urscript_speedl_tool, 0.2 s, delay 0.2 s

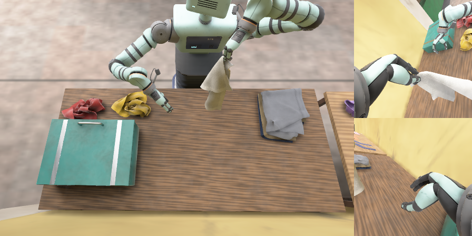R -48 869 374, 47 88 1, 40 -20 -89, 43, tips 13 11 104, 18 67 105, 4 68 105. L 193 633 468, -1 99 -15, 64 12 76, 0, tips 14 -33 105, 18 -45 106, 4 -30 101. Base. Camera 1135, -1 94 33, 100 1 0

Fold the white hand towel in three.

speedl(in_tool([-0.019, -0.030, 0.012, 0.10, -0.25, -0.31]), a=5) # right
rq_move(117) # right
set_thumb([0.000, 0.000, 0.000]) # right
set_index([0.000, 0.000, 0.000]) # right
set_middle([0.000, 0.000, 0.000]) # right
speedl(in_tool([0.045, 0.020, -0.004, -0.11, 0.02, 0.49]), a=5) # left
rq_move(255) # left
set_thumb([0.000, 0.000, 0.000]) # left
set_index([0.000, 0.000, 0.000]) # left
set_middle([0.000, 0.000, 0.000]) # left
set_base([0.000, 0.000, 0.00])
